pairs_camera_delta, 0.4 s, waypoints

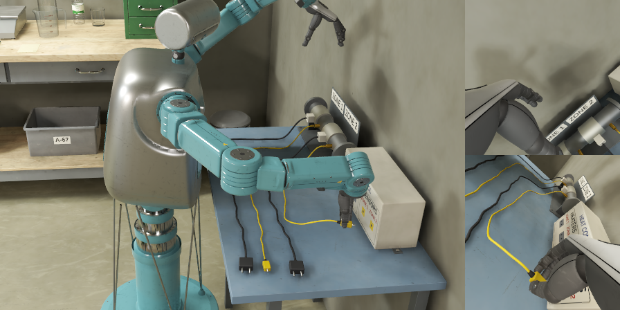R 300 175 1547, -1 92 38, 19 -37 91, 13, tips 15 33 124, 21 61 125, 4 61 125. L 292 -361 1860, -3 88 47, -99 3 -12, 96, tips 15 12 123, 21 -106 124, 4 -106 125. Base. Camera 953, 3 -88 -47

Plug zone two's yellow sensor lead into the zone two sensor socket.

R: position x=+20 y=-2 z=+22 rotation rx=+4.1 ry=-10.5 rz=-10.6 grip=-12 thumb thumb_x=+2 thumb_y=+18 thumb_z=-6 index index_x=-1 index_y=-12 index_z=-4 middle middle_x=+0 middle_y=-6 middle_z=-2 | L: position x=+0 y=+0 z=+0 | base forward=+0 left=+0 turn_left=+0.0
